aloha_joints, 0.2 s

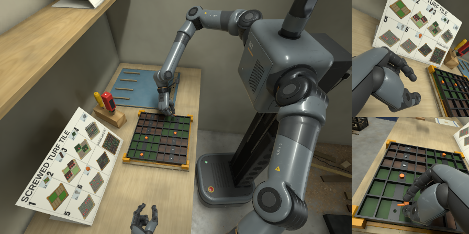R joints 64 61 -93 103 121 -36 -30, 435 -103 944, -43 10 -90, 39 92 -8, 0, tips 16 36 123, 24 57 124, 6 45 63, -14 43 56. L joints 36 68 -83 48 10 67 134, 543 404 1009, -16 -90 -41, -98 10 18, 11, tips 17 -27 123, 25 -65 125, 6 -44 75, -13 -40 67. Torso joints 827. Base. Camera 448 561 1726, -3 -63 -77, -100 5 0
[0.623, 1.193, -1.441, 0.835, 0.166, 1.175, 2.334, 0.11, 0.017, -0.027, 0.123, 0.025, -0.065, 0.125, 0.006, -0.044, 0.075, -0.013, -0.040, 0.067, 1.120, 1.065, -1.621, 1.802, 2.109, -0.621, -0.526, 0.00, 0.016, 0.036, 0.123, 0.024, 0.057, 0.124, 0.006, 0.045, 0.063, -0.014, 0.043, 0.056, 0.827, 0.000, 0.000, 0.000]

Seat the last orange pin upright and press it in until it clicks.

[0.623, 1.193, -1.441, 0.834, 0.166, 1.175, 2.334, 0.11, 0.016, -0.026, 0.123, 0.025, -0.066, 0.125, 0.006, -0.044, 0.074, -0.013, -0.040, 0.067, 1.124, 1.070, -1.619, 1.809, 2.111, -0.626, -0.521, 0.00, 0.019, 0.046, 0.120, 0.023, 0.048, 0.121, 0.006, 0.045, 0.063, -0.013, 0.043, 0.056, 0.827, 0.000, 0.000, 0.000]
